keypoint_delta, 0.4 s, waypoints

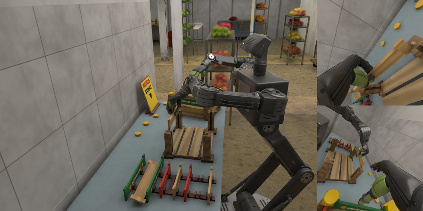R 233 528 1615, -28 91 -30, -63 -41 -66, 96, tips 15 -12 123, 21 106 124, 4 106 125, -13 107 122, -28 104 102. L 47 611 1324, -13 93 -35, 97 4 -25, 4, tips 15 -37 124, 23 -56 126, 7 -56 126, -10 -43 56, -22 -42 51. Base. Camera 804, -3 39 92, 100 7 0

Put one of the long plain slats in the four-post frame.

R501500499 L498504495498504509507504507t503484494i499509497m499507496r500500500l500500500 B500500500
